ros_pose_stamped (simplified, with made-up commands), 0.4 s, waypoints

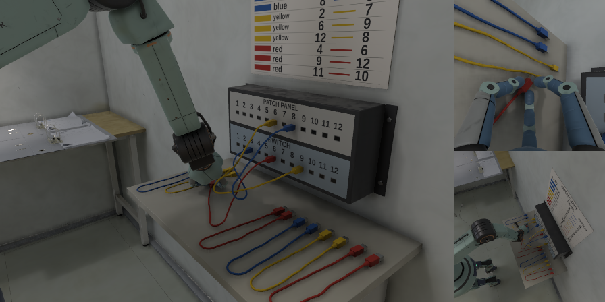R 592 192 24, 51 53 -68, 86 -35 37, 20, tips 0 -18 147, 16 9 146, -16 9 146. Base. Camera 126 -531 414, 55 76 -34, 80 -59 -3
pose: {position: {x: 0.5924, y: 0.1917, z: 0.0240}, orientation: {x: -0.718, y: -0.568, z: -0.397, w: 0.056}}
gripper: {position: 0.0203}
thumb: {thumb_x: 0.0000, thumb_y: -0.0184, thumb_z: 0.1466}
index: {index_x: 0.0155, index_y: 0.0092, index_z: 0.1462}
middle: {middle_x: -0.0155, middle_y: 0.0091, middle_z: 0.1464}
base: {forward: 0.0000, left: 0.0000, turn_left: 0.000}

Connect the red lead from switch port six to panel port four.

pose: {position: {x: 0.5945, y: 0.1930, z: 0.0147}, orientation: {x: -0.718, y: -0.568, z: -0.398, w: 0.055}}
gripper: {position: 0.0195}
thumb: {thumb_x: 0.0000, thumb_y: -0.0162, thumb_z: 0.1465}
index: {index_x: 0.0142, index_y: 0.0083, index_z: 0.1463}
middle: {middle_x: -0.0139, middle_y: 0.0079, middle_z: 0.1464}
base: {forward: 0.0001, left: 0.0000, turn_left: 0.000}
